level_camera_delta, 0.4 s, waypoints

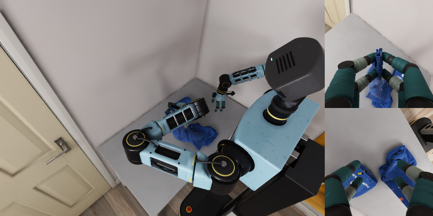R 365 934 811, 0 100 0, 6 0 -100, 66, tips 19 -41 131, 19 41 131, -19 41 131, -19 -41 131. L 32 726 573, -51 74 43, 25 -35 90, 1, tips 19 9 130, 19 -7 129, -19 -7 129, -19 10 130. Base. Camera 1146, -1 76 65, 100 2 0

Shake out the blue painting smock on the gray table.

R500500500500500500501t500500500i500501500m500500500r500500500 L505414521503519516499t499482490i500526484m500526484r500471481 B500500500
